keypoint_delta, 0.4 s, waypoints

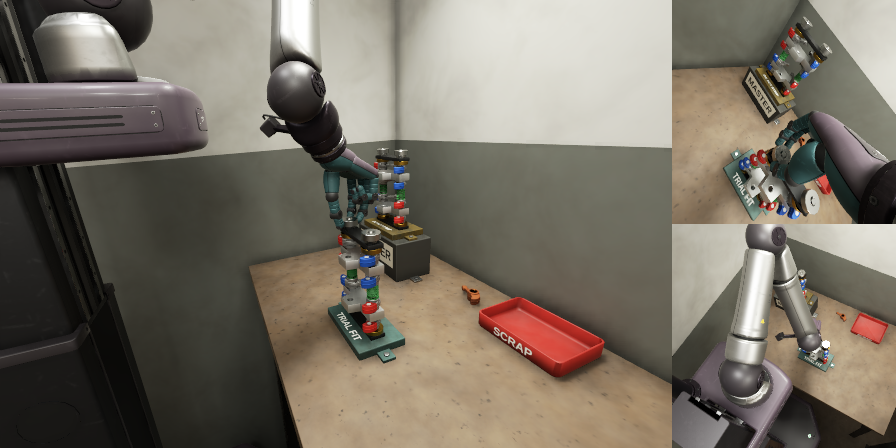R 12 162 539, 0 100 -1, 65 1 76, 25, tips 17 26 125, 24 64 126, 6 68 125, -10 40 66, -21 39 60. Base. Camera 372, -2 30 95, 100 6 0

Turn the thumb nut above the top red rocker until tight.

R500501499508500518495499479t501530489i498485495m499485494r500500497l501500497 B500500500
